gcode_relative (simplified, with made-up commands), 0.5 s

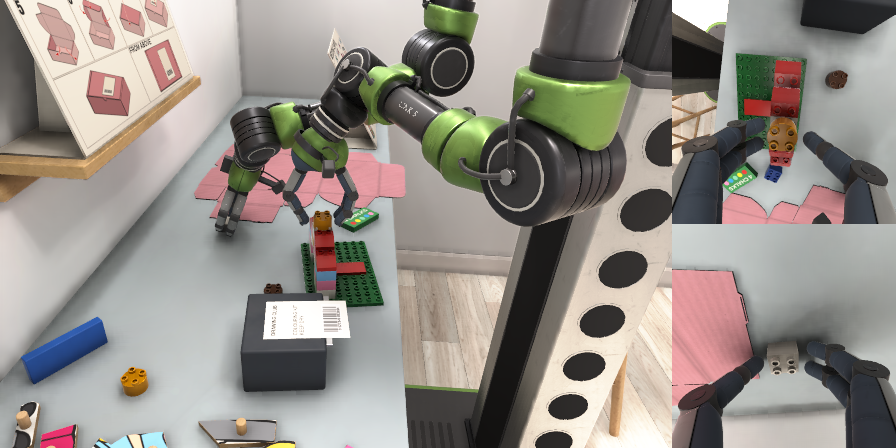R 508 -169 772, 34 2 -94, -3 100 0, 45, tips 0 -31 145, 12 33 147, -12 30 147. L 308 -32 872, -4 2 -100, 99 16 -3, 42, tips 0 30 145, 12 -29 146, -12 -29 147. Base. Camera 254 698 1281, 3 -86 -50, -100 -6 3

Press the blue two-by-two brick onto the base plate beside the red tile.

T1 G91 G1 X1.4 Y0.3 Z4.9 A-0.8 B15.5 C-0.1 S43.9
T1 M100 (index) 0.0 -2.8 -0.5
T2 G91 G1 X0.0 Y0.0 Z0.0 A0.0 B0.0 C0.0 S41.7
